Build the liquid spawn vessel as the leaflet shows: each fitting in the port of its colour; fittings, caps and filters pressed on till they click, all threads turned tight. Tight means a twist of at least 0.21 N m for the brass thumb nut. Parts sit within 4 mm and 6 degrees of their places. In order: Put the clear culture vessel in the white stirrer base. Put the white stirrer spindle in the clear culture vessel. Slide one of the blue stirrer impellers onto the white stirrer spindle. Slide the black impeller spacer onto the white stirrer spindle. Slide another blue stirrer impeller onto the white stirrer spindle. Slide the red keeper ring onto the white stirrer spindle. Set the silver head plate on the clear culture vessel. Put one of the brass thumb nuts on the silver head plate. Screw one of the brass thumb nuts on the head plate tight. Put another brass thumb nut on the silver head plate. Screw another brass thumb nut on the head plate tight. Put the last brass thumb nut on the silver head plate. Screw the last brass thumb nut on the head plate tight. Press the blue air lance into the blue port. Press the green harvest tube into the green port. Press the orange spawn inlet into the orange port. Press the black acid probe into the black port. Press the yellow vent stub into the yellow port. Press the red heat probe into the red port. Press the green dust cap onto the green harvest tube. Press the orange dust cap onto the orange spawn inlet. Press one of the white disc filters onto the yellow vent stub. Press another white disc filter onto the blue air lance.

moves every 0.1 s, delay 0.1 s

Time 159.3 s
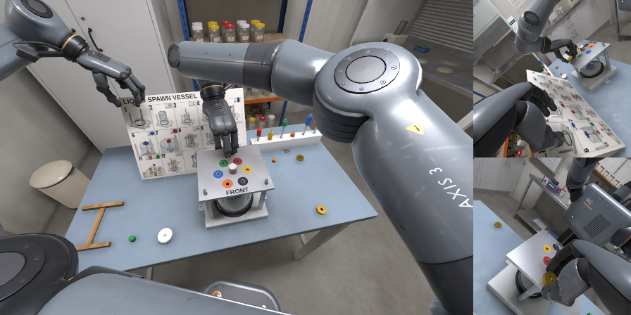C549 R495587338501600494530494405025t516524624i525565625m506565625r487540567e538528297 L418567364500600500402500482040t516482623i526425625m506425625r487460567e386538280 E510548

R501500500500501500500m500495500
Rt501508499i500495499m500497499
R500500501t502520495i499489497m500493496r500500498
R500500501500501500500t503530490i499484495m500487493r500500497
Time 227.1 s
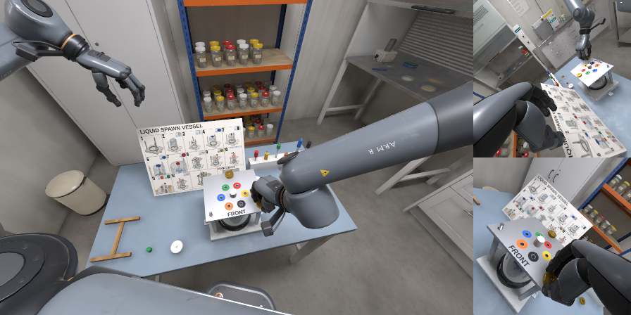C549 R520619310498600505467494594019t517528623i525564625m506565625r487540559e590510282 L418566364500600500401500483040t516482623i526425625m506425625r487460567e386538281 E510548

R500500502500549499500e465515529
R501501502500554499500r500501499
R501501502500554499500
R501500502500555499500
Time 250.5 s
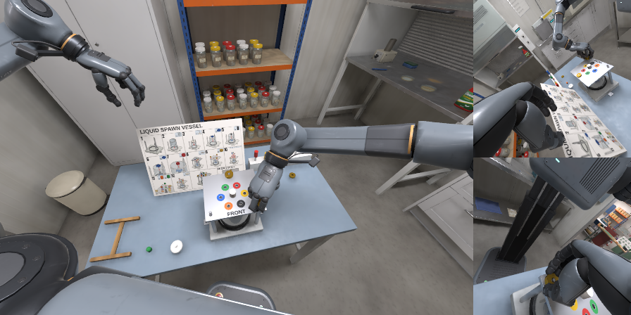C549 R522620309497600496438495422018t515528623i525559624m506566625r486542556e601544288 L418566364500600500401500483040t516482623i526425625m506425625r487460567e385538281 E510548

R497500502500501500500t508528490i499491497m500482492
R497500502500500500500t503510498i500497499m500493498
R497500502500499500500t500499500i500501500m500501500
R497500503500498500500t500499500i500501500m500501500
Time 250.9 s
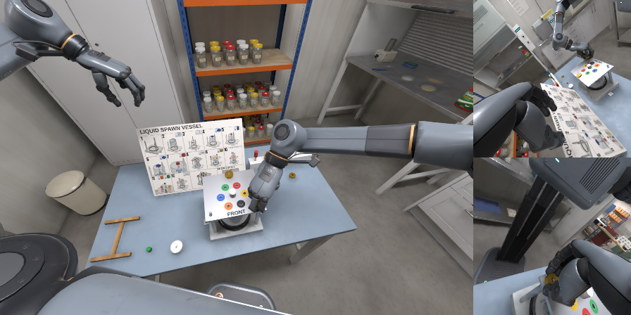C549 R522620309497600495439494421019t515527623i525560624m506566625r486542556e601544288 L418566364500600500401500483040t516482623i526425625m506425625r487460567e386538281 E510548

R498500502500494500500t500499500i500502500m500502500
R499500502500487501500t500499500i500501500m500502500
R499500502501475501500t500496500i501506500m500505500r500499502
R499500501501464500500t501495500i501509500r500499505
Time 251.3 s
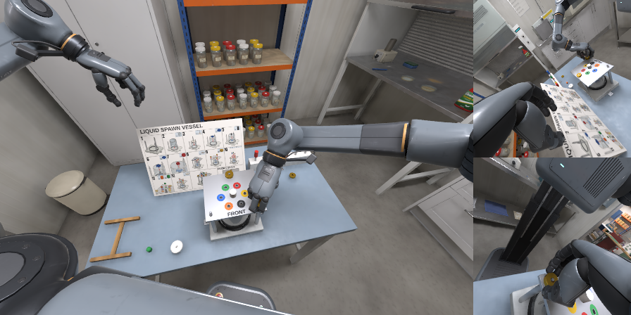C549 R522620309497600495452494412025t515525623i525564624m506569625r486542556e596544291 L418566364500600500401500483040t516482623i526425625m506425625r487460567e386538281 E510548

R499500501500458500500t501497500i501510500r500499505e463495520
R499500501500460500500t501499500i500505500r500499506
R500500500500475499500t501500500i500501500m500500499r500499505
Rr500499504
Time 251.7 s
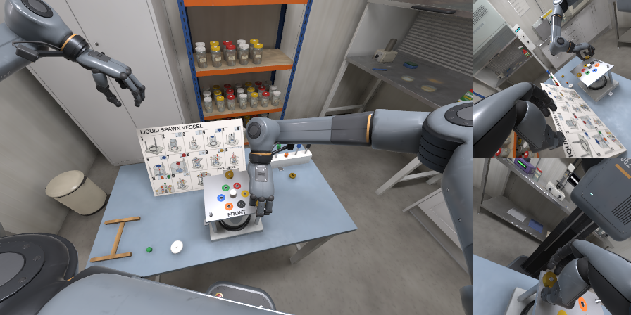C549 R522620310500600494507494400035t516521623i526573624m506573625r487541563e584543297 L418567364500600500401500483040t516482623i526425625m506425625r487460567e386538280 E510548

hold
Rr500500501
Rt500503500i500498500m500498500r500500501
Rt500505500i500496500m500496500
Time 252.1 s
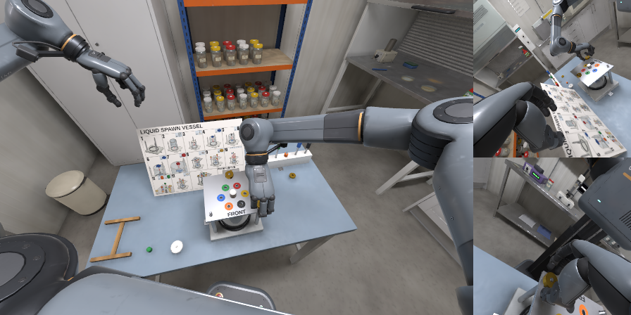C549 R522620310501600494510494401034t517522623i526572624m506572624r487540566e583543298 L418567364500600500401500483040t516482623i526425625m506425625r487460567e386538280 E510548

Rm500496500
Rt500504500i500496500m500496500
R501500500t500499500i500496500m500496500
Ri500496500m500496500
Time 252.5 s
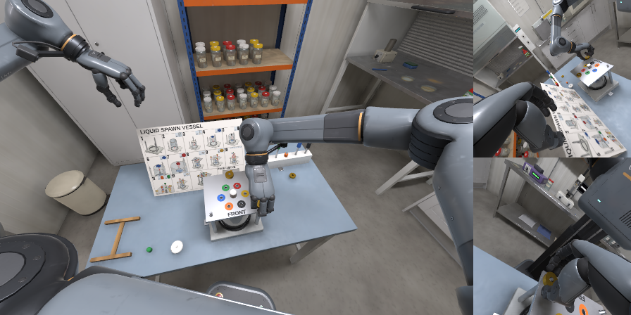C549 R522620310501600494510494401025t516525624i525567624m506567624r487540567e583543298 L418567364500600500401500483040t516482623i526425625m506425625r487460567e386538280 E510548

Ri500496500m500501500
Ri500496500m500501500
Ri500498500
R500500501500501500500t501513497i500495498m500493498r500500499
R500500500500502500500t502523494i499491497m500488496r500500497
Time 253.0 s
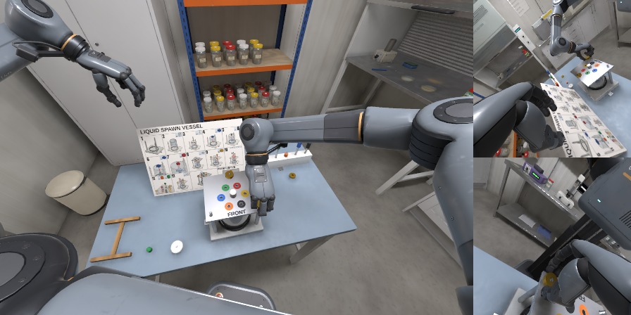C549 R522620310501600494510494401025t516524623i525564625m506567625r487540567e583543298 L418567364500600500401500483040t516482623i526425625m506425625r487460567e386538280 E510548

R500500500500505500500t502519495m500490496
R500500500500507500500t503521494i499490497m500489496r500500497
R500500500500506501500t504525492i499488496m500487495r500500497
Rt505528490i499486495m500485494r500500497
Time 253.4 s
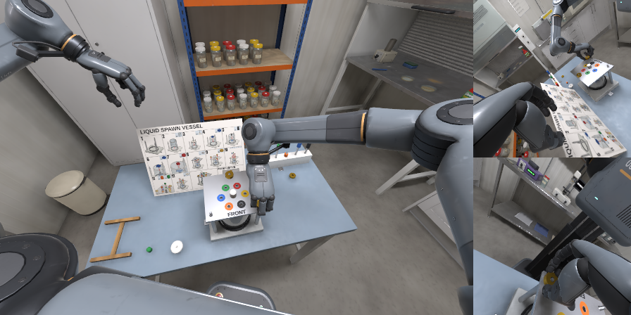C549 R522620310500600494502494400020t515527623i525563624m506566624r487540563e585543297 L418567364500600500401500483040t516482623i526425625m506425625r487460567e386538280 E510548

R499500500500501500500t506531488i499485495m500484493r500500497
Rt507535485i499483494m500482492r500500497
hold
Rr500501498
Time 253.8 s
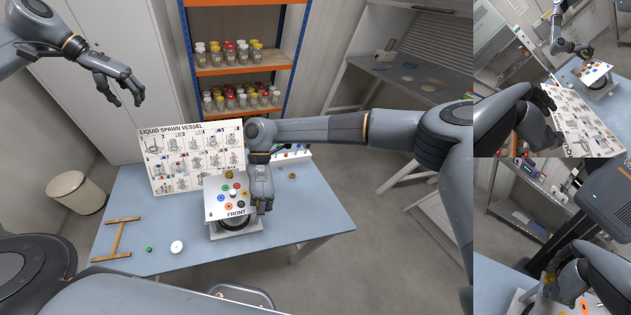C549 R522620310500600494501494400019t515528623i525563624m506566624r487540559e585543297 L418567364500600500401500483040t516482623i526425625m506425625r487460567e386538280 E510548

R499500499500502500500
R499500499500512500500
R499500498500521500500r500501499
R499500498500516500500
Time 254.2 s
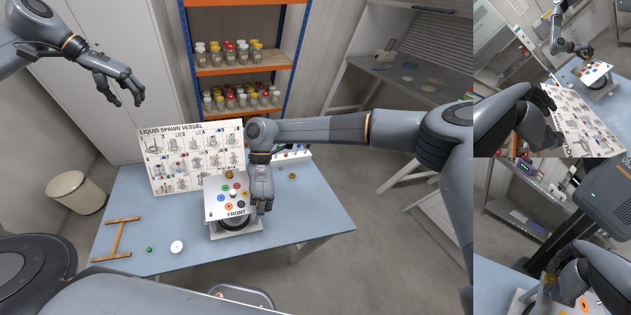C549 R522620310500600494490494401019t513528623i525562624m506566624r487541558e589544295 L418567364500600500401500483040t516482623i526425625m506425625r487460567e386538280 E510548

R498500499t511534485r500501499
R497500499500502500500
Rt513535485i499485494r500501499
Rt510527490i499488495m500486494
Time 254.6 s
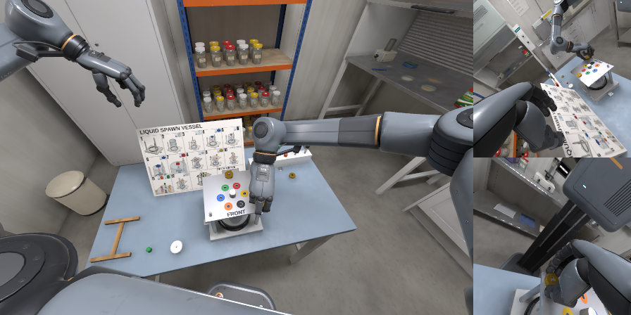C549 R522620310499600495481495402019t511527623i525561624m506566624r486542557e590544294 L418567364500600500401500483040t516482623i526425625m506425625r487460567e386538280 E510548

R497500500500500500500t503510498i500496499m500495498
R497500500500499500500t499500500i500501500m500501500r500499501
R497500500500498500500t499499500i500501500
R498500500500497500500t500499500i500501500m500502500
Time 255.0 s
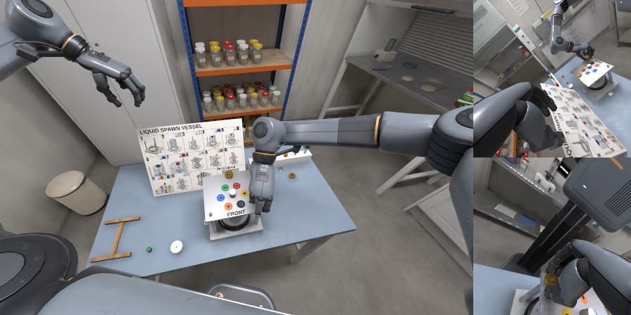C549 R522620310499600495482494402023t511525623i525564624m506567624r486542557e589544295 L418567364500600500401500483040t516482623i526425625m506425625r487460567e386538281 E510548

R499500500500493500500t500499500i500501500m500503500
R500500500500487501500t501495500i501506500m500506500r500500501
R500500500500477501500t504495500i501508500m500504500r500499505
R499500500500470500500t505495500r500498506
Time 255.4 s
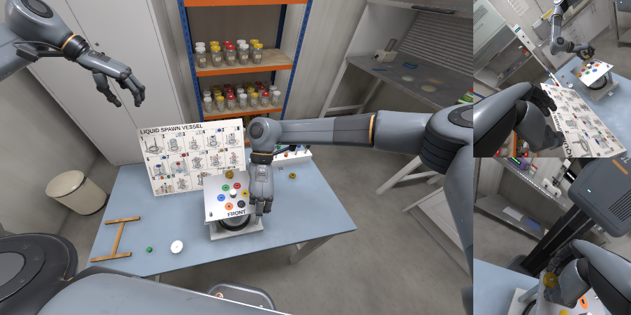C549 R522620310499600494498494400030t512523623i525568624m506571624r487542558e585544297 L418567364500600500401500483040t516482623i526425625m506425625r487460567e386538281 E510548

R499500501500478499500t505498500i500503500r500499506
Rt503500501r500500505
hold
Rt501501501r500500502
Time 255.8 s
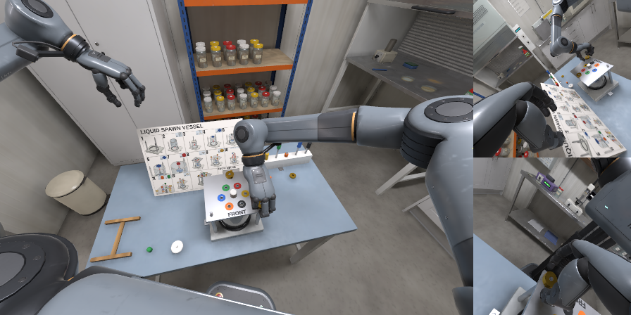C549 R522620310501600494523494403036t517520623i526573624m506572624r487540565e581543299 L418567364500600500401500483040t516482623i526425625m506425625r487460567e386538280 E510548

Rt501503500i500498500m500497500
Rt500506500i500496500m500495500
hold
Rt499505500i500496500m500495500
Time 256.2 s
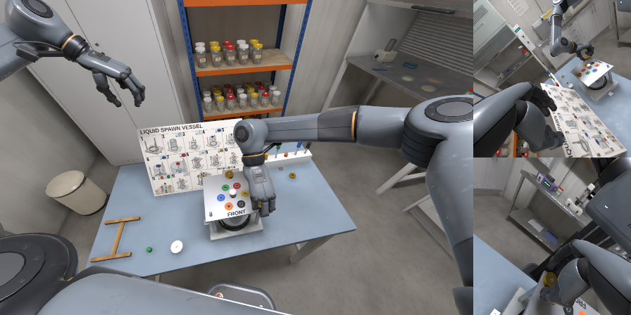C549 R522620310501600495523494403028t517524624i526569624m506568624r487540567e581543299 L418567364500600500401500483040t516482623i526425625m506425625r487460567e386538280 E510548

Rt500505500i500496500m500495500
Rt500505500i500496500m500500499
Rt500500499i500496500m500501499
Rt500500499i500496500m500501500
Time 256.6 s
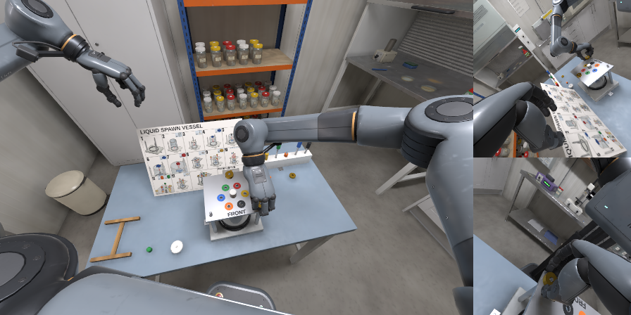C549 R522620310501600495523494403024t517526624i525565625m506567624r487540567e581543299 L418567364500600500401500483040t516482623i526425625m506425625r487460567e386538280 E510548

R500501499500501500500t500503499i500501500
Rt501517496i500495498m500494498r500500499
R500500500500502500500t503531490i499488496m500487495r500500497
R500500499500505500500t505539483i499482493m500483492
